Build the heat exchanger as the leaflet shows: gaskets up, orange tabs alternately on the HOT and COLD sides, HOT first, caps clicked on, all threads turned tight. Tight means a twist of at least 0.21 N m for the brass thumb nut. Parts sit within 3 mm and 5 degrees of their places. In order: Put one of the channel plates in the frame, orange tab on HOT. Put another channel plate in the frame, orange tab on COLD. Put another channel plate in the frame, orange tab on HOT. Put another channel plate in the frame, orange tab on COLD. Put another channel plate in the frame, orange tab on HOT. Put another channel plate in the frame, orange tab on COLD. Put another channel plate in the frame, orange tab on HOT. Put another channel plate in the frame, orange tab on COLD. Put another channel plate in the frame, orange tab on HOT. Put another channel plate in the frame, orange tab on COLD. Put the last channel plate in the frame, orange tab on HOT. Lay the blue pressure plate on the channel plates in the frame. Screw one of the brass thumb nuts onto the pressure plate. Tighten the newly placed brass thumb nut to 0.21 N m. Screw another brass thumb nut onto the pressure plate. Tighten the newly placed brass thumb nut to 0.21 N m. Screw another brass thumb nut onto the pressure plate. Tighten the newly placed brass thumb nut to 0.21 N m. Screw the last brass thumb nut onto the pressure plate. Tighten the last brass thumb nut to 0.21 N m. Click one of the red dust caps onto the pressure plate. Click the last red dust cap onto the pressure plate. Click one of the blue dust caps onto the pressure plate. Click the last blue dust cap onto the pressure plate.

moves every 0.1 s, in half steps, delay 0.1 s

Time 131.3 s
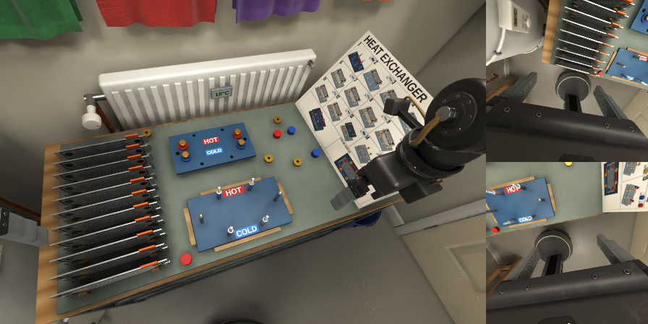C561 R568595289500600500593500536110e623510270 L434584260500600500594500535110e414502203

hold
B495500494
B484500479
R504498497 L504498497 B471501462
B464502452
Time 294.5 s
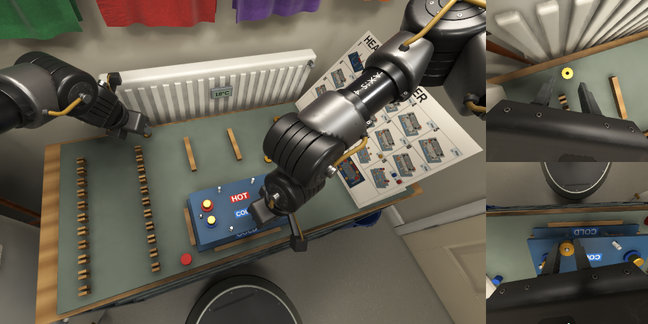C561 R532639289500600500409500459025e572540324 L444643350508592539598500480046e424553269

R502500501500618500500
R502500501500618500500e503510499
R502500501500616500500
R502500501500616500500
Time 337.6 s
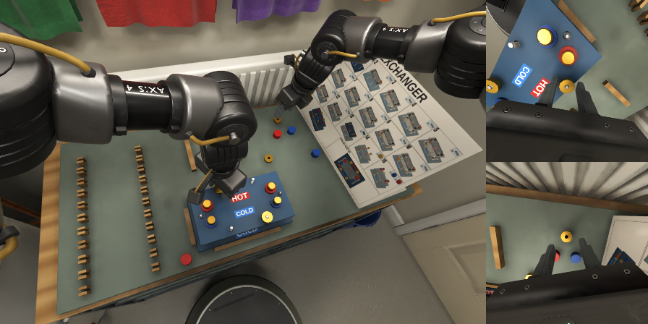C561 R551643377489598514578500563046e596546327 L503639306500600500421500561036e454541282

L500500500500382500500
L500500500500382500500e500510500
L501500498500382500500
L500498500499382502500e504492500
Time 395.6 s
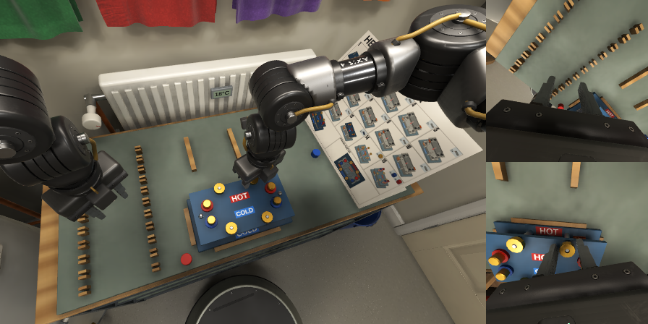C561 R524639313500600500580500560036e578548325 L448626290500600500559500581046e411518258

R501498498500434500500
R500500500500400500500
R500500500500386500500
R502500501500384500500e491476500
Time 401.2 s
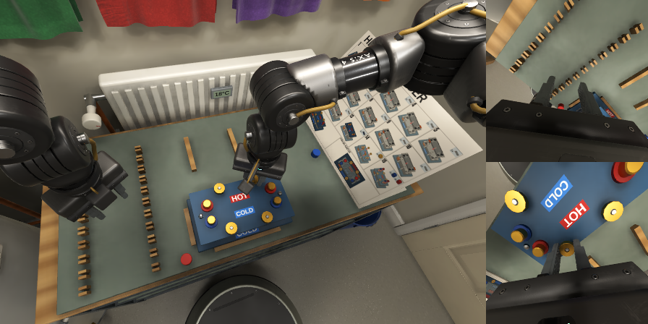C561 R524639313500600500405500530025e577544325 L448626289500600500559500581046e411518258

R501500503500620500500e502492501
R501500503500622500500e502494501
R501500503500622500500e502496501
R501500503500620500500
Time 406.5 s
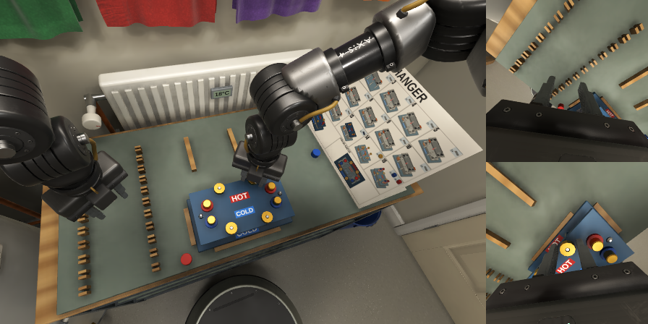C561 R524639313500600500595500470036e570530323 L448626290500600500559500581046e411518258

hold
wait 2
R500498500499508502500
R500500500499544502500
R500500500500584500500
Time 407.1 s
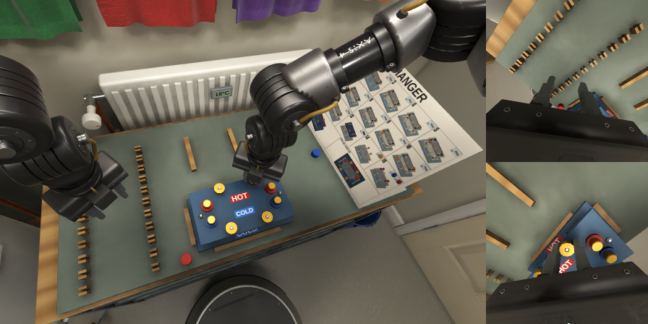C561 R524639313500600500595500468025e570530323 L448626290500600500559500581046e411518258

R500500500500610500500
R500500500500616500500
R500500500500618500500
R499500502500618500500
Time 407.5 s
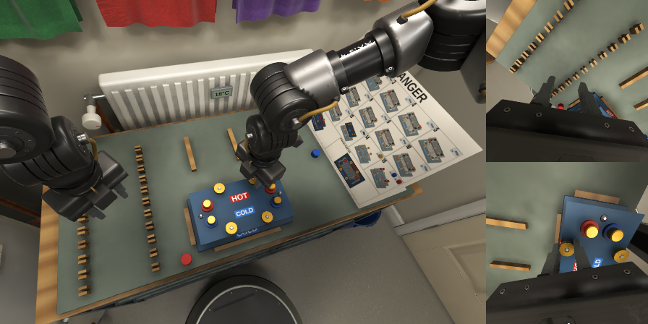C561 R524639313500600500557500418025e573534324 L448626290500600500559500581046e411518258

R499500502500616500500
R499500502500618500500e508522502
R499500502500616500500
R499500502500618500500
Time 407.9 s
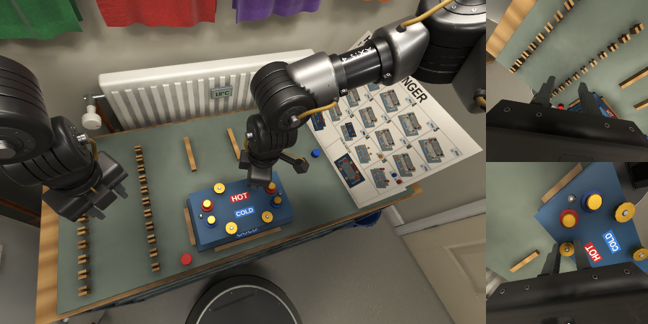C561 R524639313500600500483500402025e576540325 L448626289500600500559500581046e411518258

R499500502500618500500
R499500502500618500500
R499500502500618500500e504512500
R499500502500618500500e496494500
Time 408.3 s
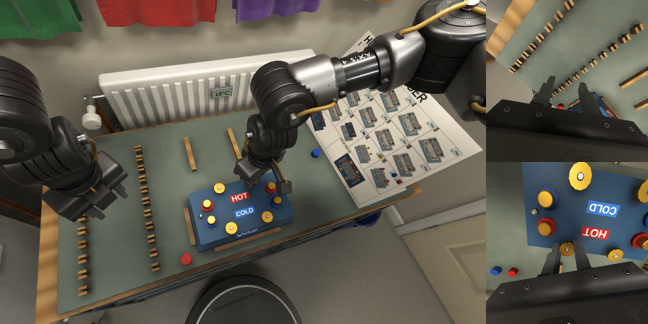C561 R524639313500600500418500443025e578544325 L448626290500600500559500581046e411518258

R499500502500618500500
R499500502500618500500e500502500
R499500502500618500500e500498500
R499500502500616500500
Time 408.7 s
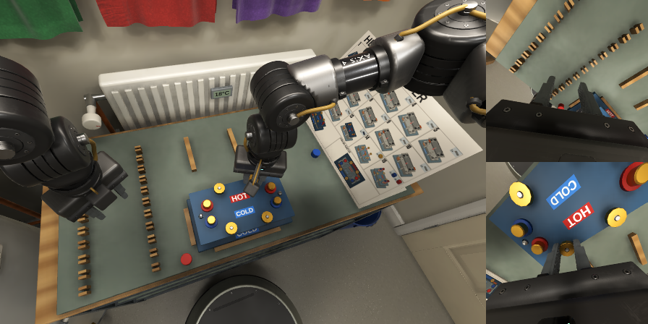C561 R524639313500600500402500518025e578545325 L448626289500600500559500581046e411518258

R499500502500618500500e500498500
R499500502500618500500e500498500
R499500502500618500500
R499500502500618500500e500496500
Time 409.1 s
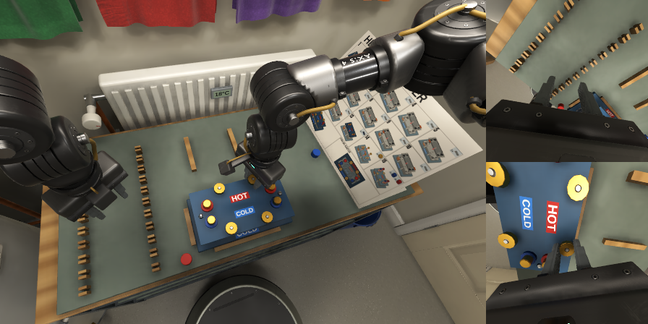C561 R524639313500600500443500582025e578545325 L448626290500600500559500581046e411518258

R501500503500616500500e496492500
R499500502500616500500
R500500500500618500500e500498500
R500500500500618500500
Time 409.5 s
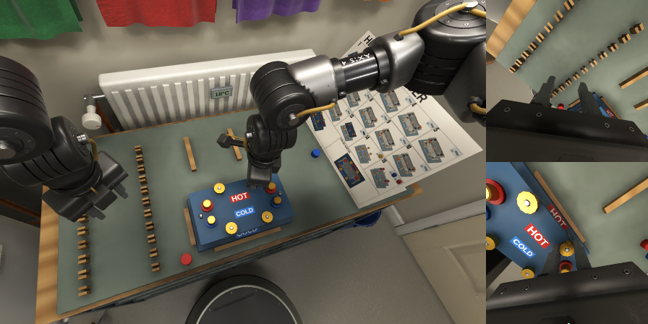C561 R524639313500600500518500598025e578545325 L448626289500600500559500581046e411518258

R500500500500616500500e500502500
R500500500500610500500
R500500500500574500500
R500500500500532500500
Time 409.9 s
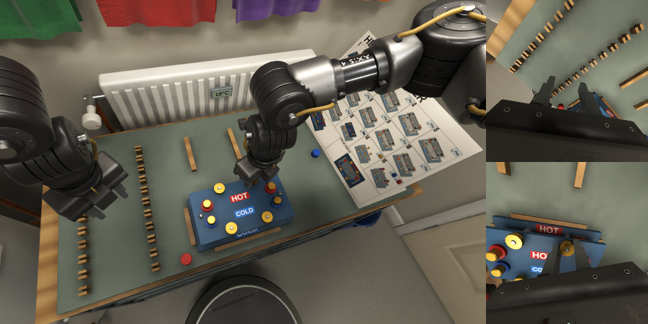C561 R524639313500600500581500558025e578546325 L448626290500600500559500581046e411518258

hold
hold
R500500500500500500511
hold
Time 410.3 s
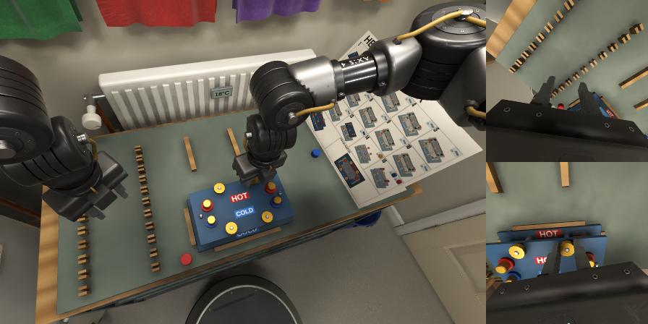C561 R524639313500600500589500546025e578547325 L448626290500600500559500581046e411518258

hold
hold
R500498500500494500500
R500498500500456500500
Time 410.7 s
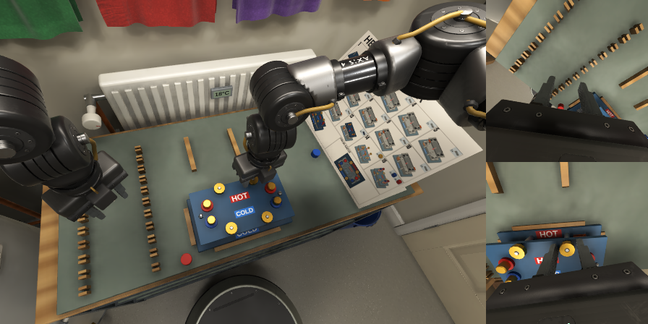C561 R524639313500600500589500546036e578547325 L448626290500600500559500581046e411518258

R500500500500416500500
R501500498500390500500e491480500
R500500500500384500500
R500498500500382500500
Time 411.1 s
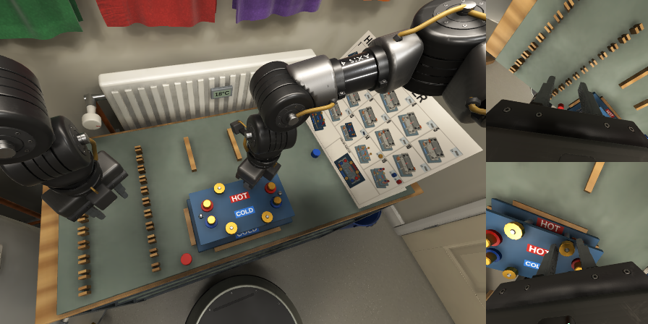C561 R524639313500600500552500585036e577545325 L448626290500600500559500581046e411518258

R500500500500382500500e489474499
R500500500500382500500
R500500500500382500500
R501500498500382500500e487474498
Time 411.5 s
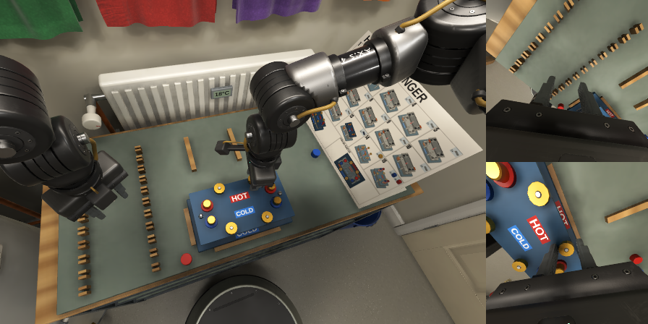C561 R524639313500600500476500597036e576540325 L448626290500600500559500581046e411518258

R500498500500382500500
R500498500500382500500
R500498500500384500500
R501500498500382500500e487474495
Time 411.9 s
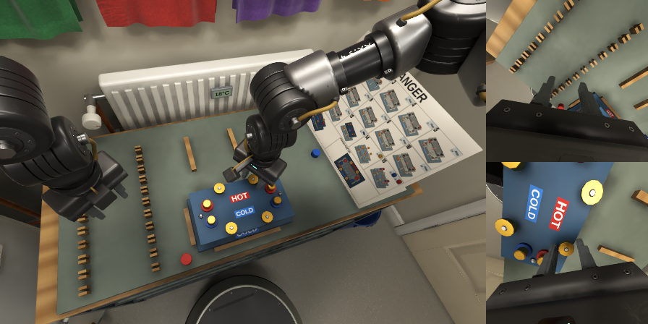C561 R524639313500600500414500551036e573535324 L448626290500600500559500581046e411518258

R500500500500382500500
R500500500500382500500e490486497
R500498500500384500500
R501500498500384500500e504504502
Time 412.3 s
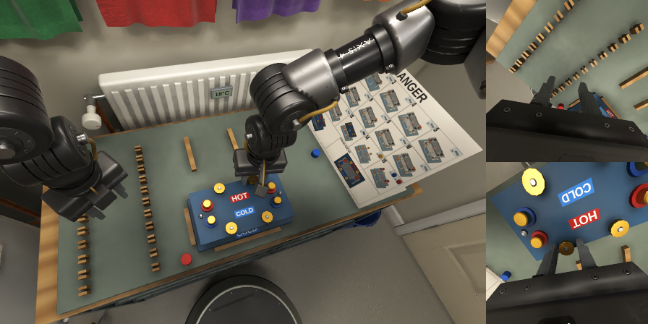C561 R524639313500600500403500476036e571531323 L447625290500600500559500581046e411518258

R503502499500382500500
R500500500500382500500e500500500
R499498502500382500500e502500501
R500500500500382500500
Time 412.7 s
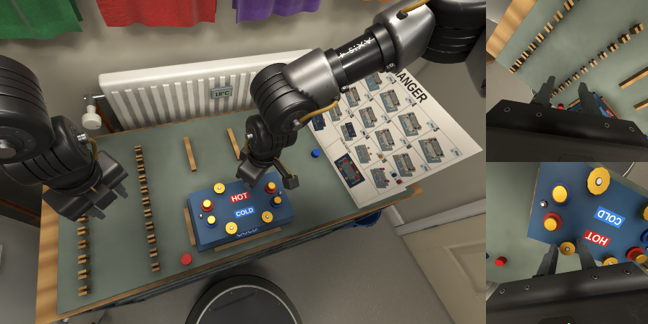C561 R524639313500600500448500414036e570530323 L448626290500600500559500581046e411518258

R501500498500382500500e504502502
R500498500500382500500
R500502500500384500500e504504502
R500502500500384500500e500502500
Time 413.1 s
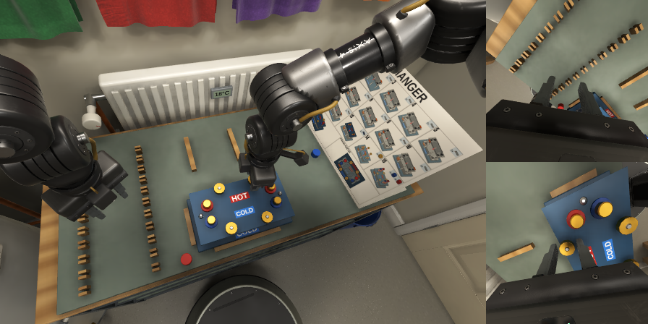C561 R524639313500600500524500403036e570530323 L448626290500600500559500581046e411518258

R500500500500382500500e500498500
R500498500500382500500e500498500
R500498500500388500500
R501500498498426499500
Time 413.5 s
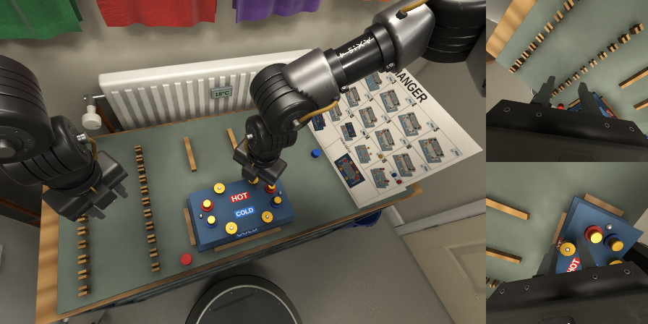C561 R524639313500600500586500448036e570530323 L448626290500600500559500581046e411518258

hold
R500500500500494500500
R500500500500500500464
hold
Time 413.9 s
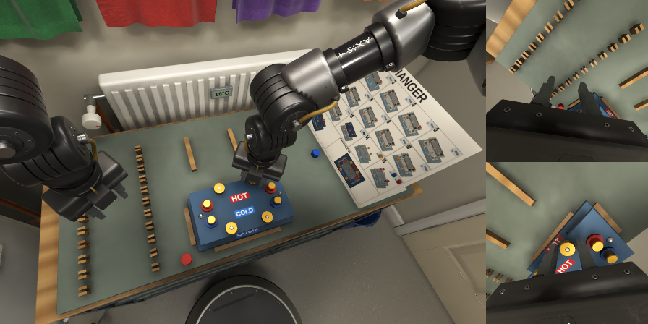C561 R524639313500600500595500470036e570530323 L448626290500600500559500581046e411518258

hold
hold
R500500500500508500500
R500500500500544500500
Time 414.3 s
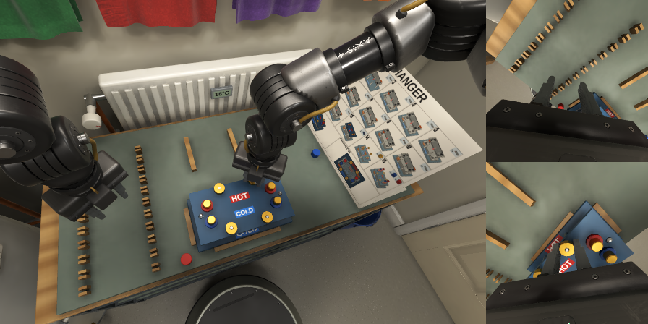C561 R524639313501600500595499470025e570530323 L448626290500600500559500581046e411518258

R500500500500584500500
R500500500502610501500
R499500502502616501500
R499500502500618500500
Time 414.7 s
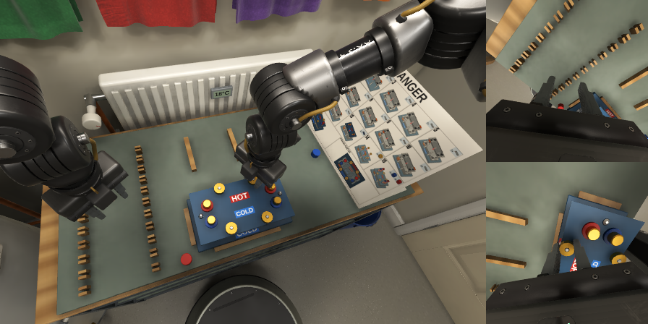C561 R524639313500600500565500424025e572533324 L448626290500600500559500581046e411518258

R499500502500618500500
R499500502500618500500
R499500502500618500500
R499500502500618500500
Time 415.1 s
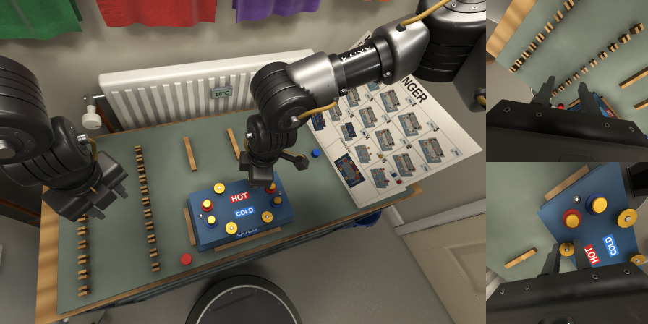C561 R524639313500600500492500400025e575538325 L448626290500600500559500581046e411518258

R499500502500618500500e506518501
R499500502500616500500
R499500502500618500500
R499500502500616500500e503520499
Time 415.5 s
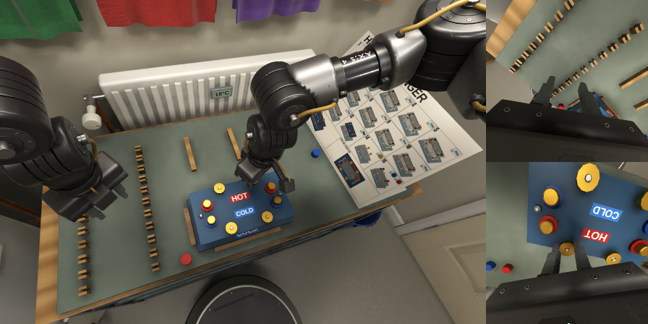C561 R524639313500600500424500435025e577543325 L448626289500600500559500581046e411518258

R499500502500618500500e500500500
R499500502500616500500
R499500502500618500500e500502500
R499500502500618500500e500496500
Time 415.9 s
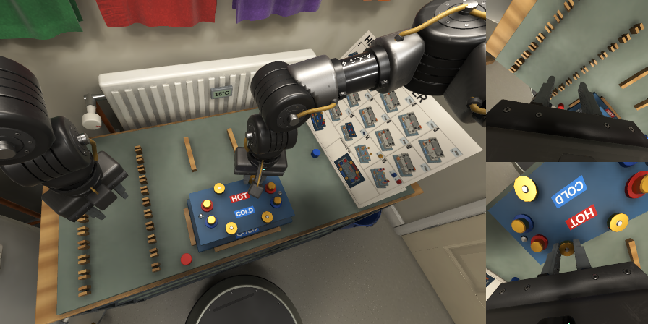C561 R524639313500600500400500508025e578545325 L448626289500600500559500581046e411518258

R499500502500618500500
R499500502500616500500e500498500
R499500502500616500500e500498500
R499500502498618499500
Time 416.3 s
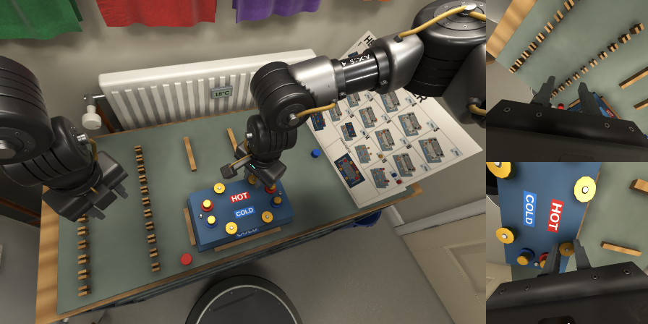C561 R524639313500600500435500576025e578545325 L448626290500600500559500581046e411518258

R499500502498618499500e500498500
R499500502500616500500e496492500
R499500502500616500500
R499500502500618500500e500498500
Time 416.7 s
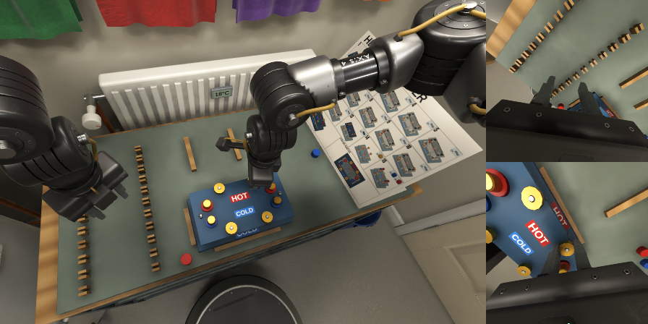C561 R524639313500600500507500600025e577545325 L448626289500600500559500581046e411518258

R500500500500618500500
R500500500500618500500e504506500
R500500500500610500500
R500500500500574500500
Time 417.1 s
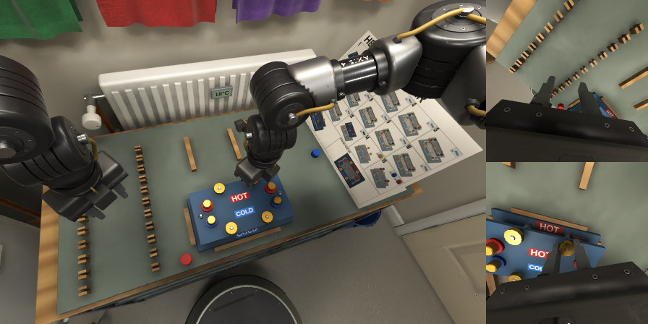C561 R524639313500600500576500565025e578546325 L448626290500600500559500581046e411518258

R500500500500534500500
hold
hold
R500500500500500500511
hold
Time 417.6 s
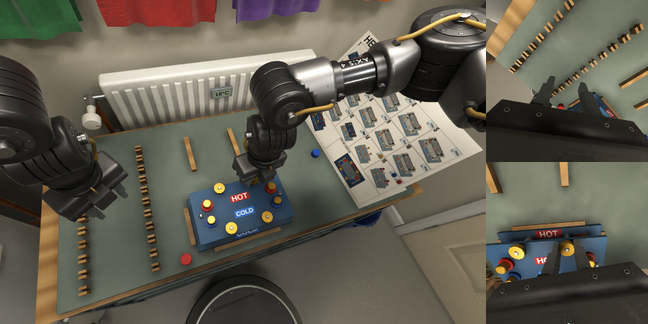C561 R524639313500600500589500545025e578548325 L448626290500600500559500581046e411518258

hold
hold
R500500500500492500500
R500500500500456500500
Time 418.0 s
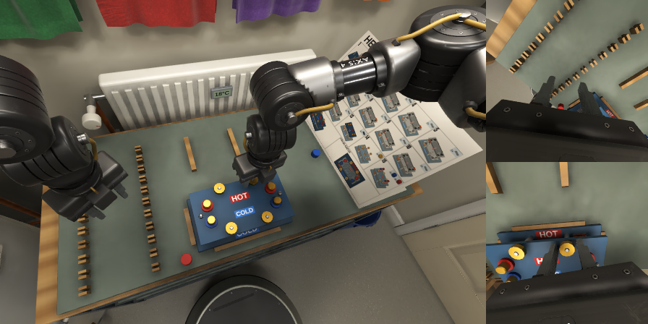C561 R524639313500600500589500545036e578548325 L448626290500600500559500581046e411518258

R500498500500416500500e493478501
R500498500500390500500
R500500500500384500500
R500500500500382500500
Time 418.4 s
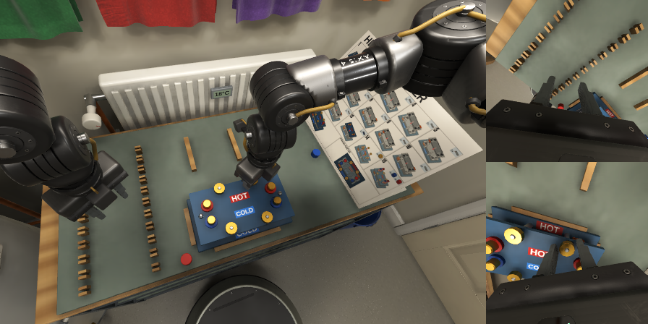C561 R524639313500600500560500580036e577545325 L448626290500600500559500581046e411518258

R501500498500382500500e489474499
R500498500500382500500
R500498500500382500500
R500500500500384500500e487476498
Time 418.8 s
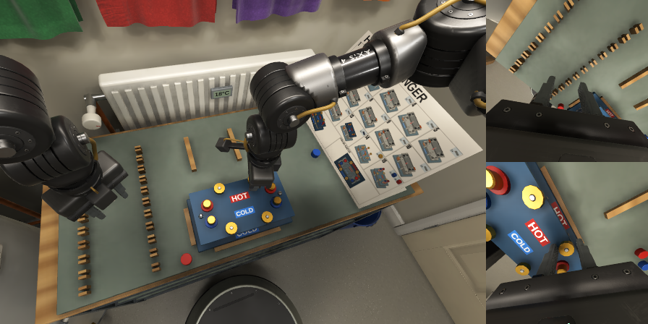C561 R524639313500600500485500599036e576540325 L448626290500600500559500581046e411518258

R501500498500382500500
R501500498500382500500
R500500500500382500500e486472497
R500500500500384500500
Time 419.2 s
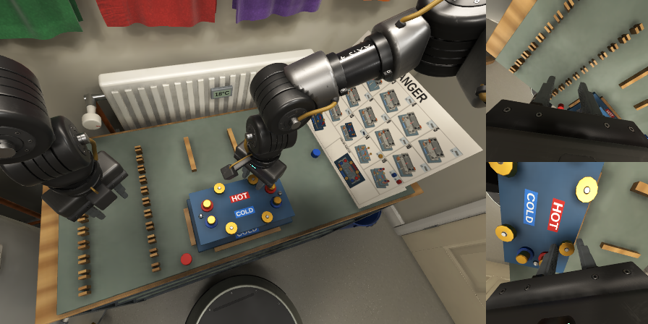C561 R524639313500600500419500559036e573536324 L448626290500600500559500581046e411518258

R500498500500382500500
R500500500500382500500e498494499
R500500500500382500500
R500500500500382500500e500500500
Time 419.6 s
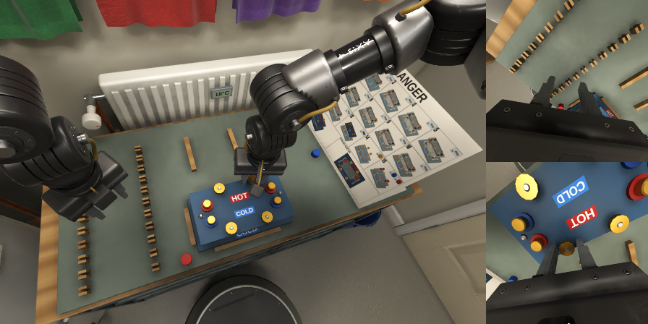C561 R524639313500600500401500485036e571531323 L448626290500600500559500581046e411518258

R500498500500384500500
R501500498500384500500e502500501
R501500498500390500500e507504504
R500500500500424500500
